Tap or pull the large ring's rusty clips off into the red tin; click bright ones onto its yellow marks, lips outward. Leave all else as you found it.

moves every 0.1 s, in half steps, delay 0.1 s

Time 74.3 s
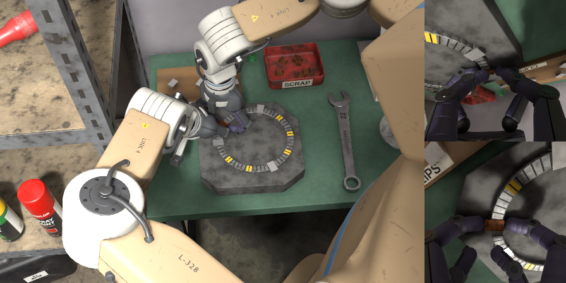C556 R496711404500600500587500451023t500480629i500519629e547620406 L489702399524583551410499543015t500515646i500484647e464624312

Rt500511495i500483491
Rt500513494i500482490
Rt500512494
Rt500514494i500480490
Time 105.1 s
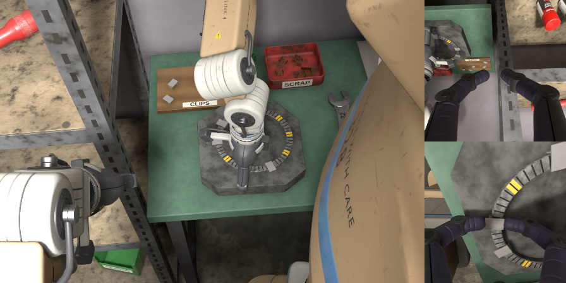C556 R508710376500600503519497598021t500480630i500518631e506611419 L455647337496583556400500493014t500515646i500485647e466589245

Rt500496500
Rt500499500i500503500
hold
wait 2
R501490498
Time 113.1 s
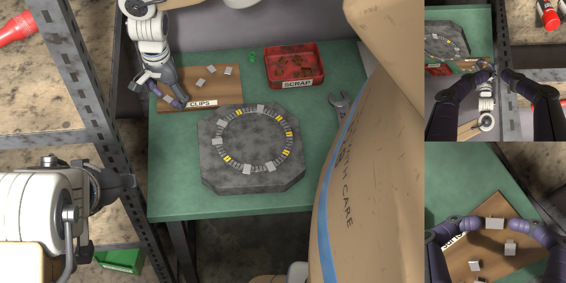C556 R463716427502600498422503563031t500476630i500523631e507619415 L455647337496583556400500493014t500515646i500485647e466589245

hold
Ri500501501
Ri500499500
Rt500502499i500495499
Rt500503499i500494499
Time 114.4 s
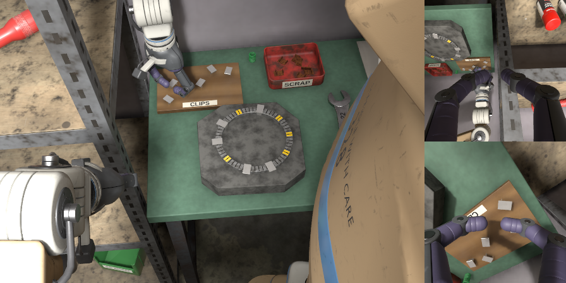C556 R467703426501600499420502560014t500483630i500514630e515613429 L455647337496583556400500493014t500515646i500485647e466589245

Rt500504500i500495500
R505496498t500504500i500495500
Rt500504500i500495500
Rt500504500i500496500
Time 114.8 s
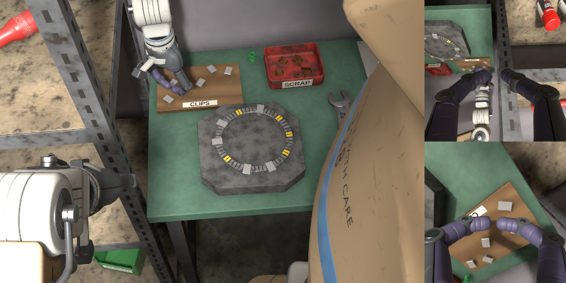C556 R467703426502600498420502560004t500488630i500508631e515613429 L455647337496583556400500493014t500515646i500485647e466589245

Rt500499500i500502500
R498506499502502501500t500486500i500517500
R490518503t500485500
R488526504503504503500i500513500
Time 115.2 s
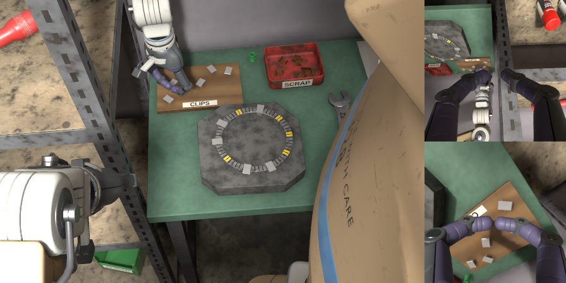C556 R467704426502600499420502560007t500486630i500510631e514613428 L455647337496583556400500493014t500515646i500485647e466589245

R488528504503504503500
R493518502
R498504499501502503500
hold
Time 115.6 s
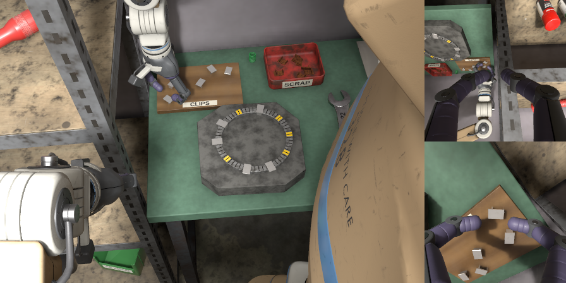C556 R464710427501600500421501562031t500475630i500523631e511616423 L455647337496583556400500493014t500515646i500485647e466589245

R505496498
hold
R504506495499500497500
R503520497498498495500
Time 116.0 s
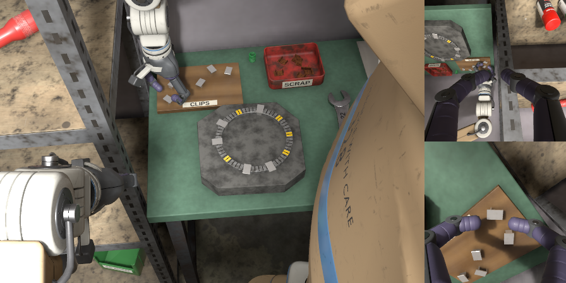C556 R463710428500600500422500562031t500475630i500523631e512616423 L455647337496583556400500493014t500515646i500485647e466589245

R503522497
R503518497500500500500
R506512496
hold
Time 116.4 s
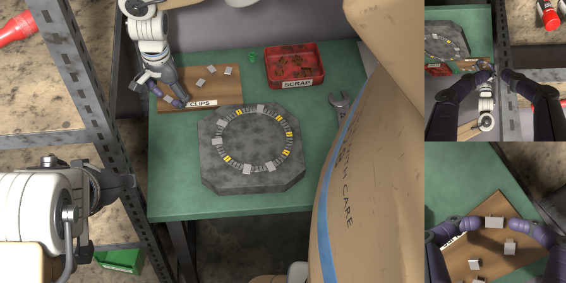C556 R463716428502600498421503562031t500475630i500523631e507619414 L455647337496583556400500493014t500515646i500485647e466589245

R508498496
Rt500504500i500498501
R508498495t500506500i500496501
Ri500496501
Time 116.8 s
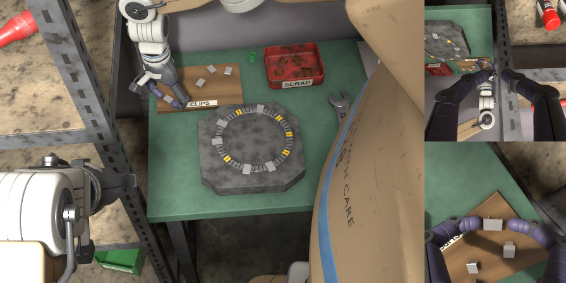C556 R463716428502600499421502562029t500476630i500522630e506620414 L455647337496583556400500493014t500515646i500485647e466589245

Rt500503500i500496501
Rt500502500i500496501
Rt500502500i500496501
Rt500499499i500499499
Rt500501498i500496498
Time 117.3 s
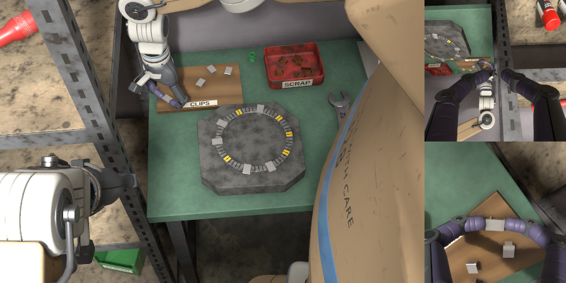C556 R463716428502600499421502562020t500481630i500518630e506620414 L455647337496583556400500493014t500515646i500485647e466589245

Rt500502498i500495498
R508486495t500503499i500495499
R508470495t500503499
R515446493500498500500t500504499i500495499
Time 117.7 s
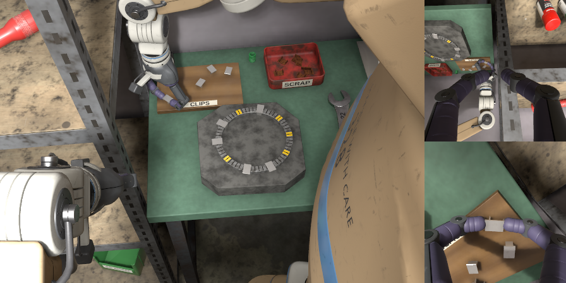C556 R463716428502600499421502562019t500481629i500516629e507619415 L455647337496583556400500493014t500515646i500485647e466589245

R526422486500494500500
R551430476500486500500
R579454465500476500500i500494497e563478567
R595476456499470502500e561474560
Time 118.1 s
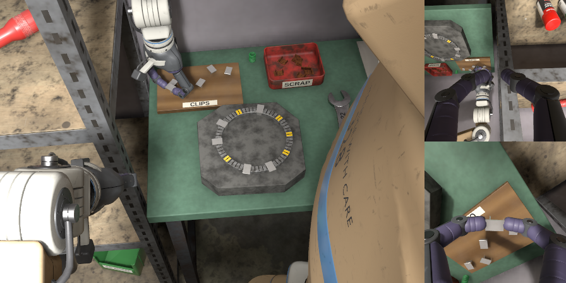C556 R468703425501600499418501558018t500482629i500517630e517614430 L455647337496583556400500493014t500515646i500485647e466589245

R603490450498468499500e553472547
R606496449499466497500e545482533
R605498451498466499500e544492526
R605500451498468499500
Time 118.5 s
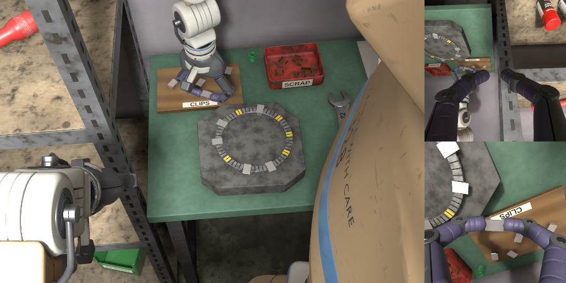C556 R490700416500600500407500536018t500482629i500516630e530609441 L455647337496583556400500493014t500515646i500485647e466589245

R603500450499468497500
R603498450499466497500
R601498451500468500500
R598504453500470500500
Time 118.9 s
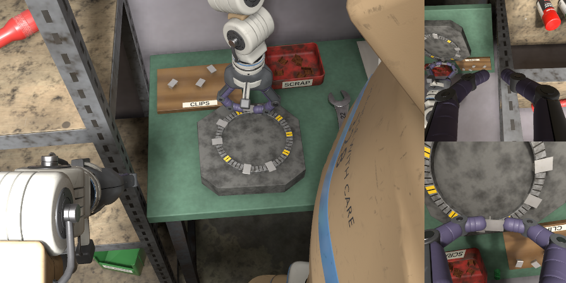C556 R512701405500600500401500512018t500482629i500516630e538610445 L455647337496583556400500493014t500515646i500485647e466589245

R590512456500472500500
R562520469500480500500
R531528484499490497500
R508522495
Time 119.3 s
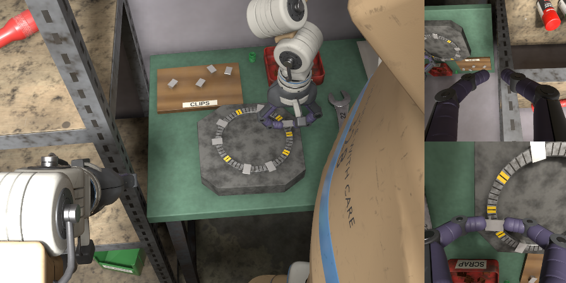C556 R530704397499600500400499492018t500482629i500516630e541615445 L455647337496583556400500493014t500515646i500485647e466589245

R503508499500500500500
R501498498
hold
hold
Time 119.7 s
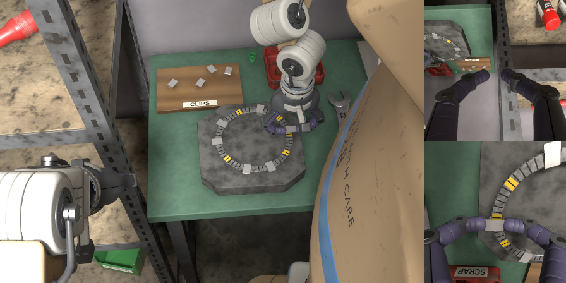C556 R531707397500600500400500491018t500482629i500516630e542617445 L455647337496583556400500493014t500515646i500485647e466589245

hold
R501498498
R498498499
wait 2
R501498496501500498500
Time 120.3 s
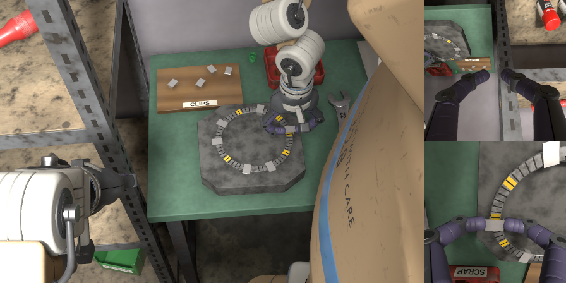C556 R531707397500600500400500491018t500482629i500516630e542617445 L455647337496583556400500493014t500515646i500485647e466589245

R502502494502496490500e472498490
R500504494502492484500
R498504493500494481500e454494481
R499502496502498482500
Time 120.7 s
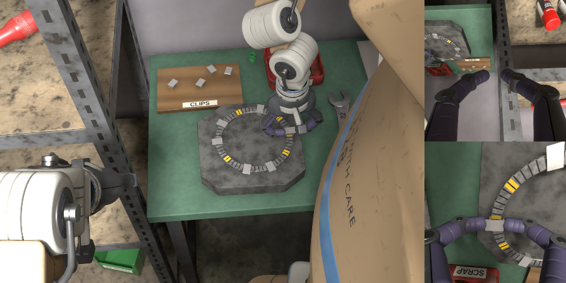C556 R531708396506600501401506488018t500482629i500516630e538617443 L455647337496583556400500493014t500515646i500485647e466589245

R503500499
R507498498499500502500
R507500498498500512500
R505504498498500518500
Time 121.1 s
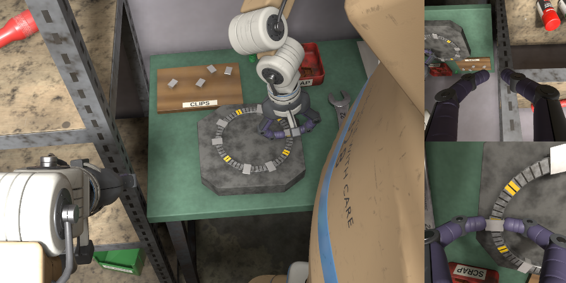C556 R531709396513599501402514487018t500482629i500516630e534616441 L455647337496583556400500493014t500515646i500485647e466589245

R503506497499500521500
R503502497500500519500
R503500499500500513500
hold
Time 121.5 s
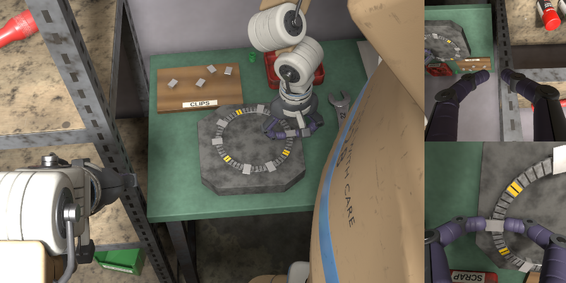C556 R531710396500600500401500487018t500482629i500516630e541617444 L455647337496583556400500493014t500515646i500485647e466589245

hold
hold
Rt500502500i500497499
Rt500501500i500499500
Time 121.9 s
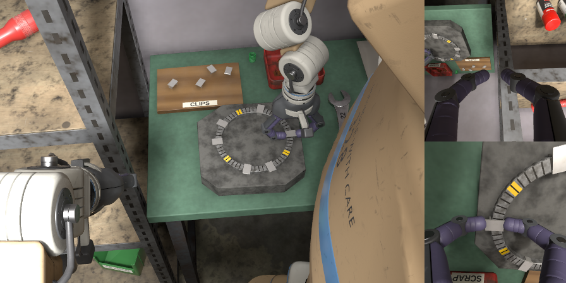C556 R531710396498600500401498487018t500482629i500516630e542617444 L455647337496583556400500493014t500515646i500485647e466589245

Rt500498500i500502500
Rt500496500i500504500
Rt500494500i500506500
Rt500496500
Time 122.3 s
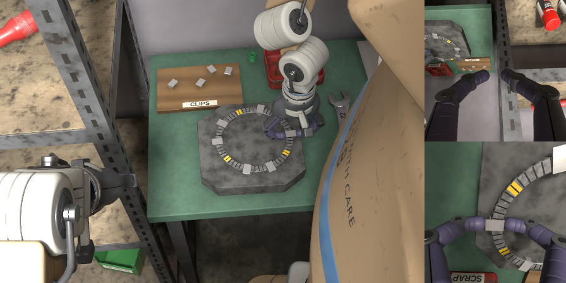C556 R531710396498600500401498487022t500480630i500519630e543617444 L455647337496583556400500493014t500515646i500485647e466589245

hold
hold
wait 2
R501494496
R501486496
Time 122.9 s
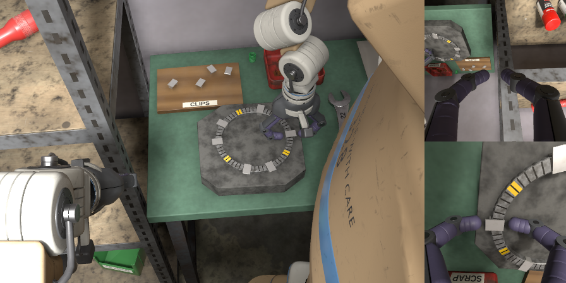C556 R531710396498600500401498487031t500476630i500523631e543617444 L455647337496583556400500493014t500515646i500485647e466589245

R499480497
R492480497501502498500
R484484498501504498500
R473492499501506498500
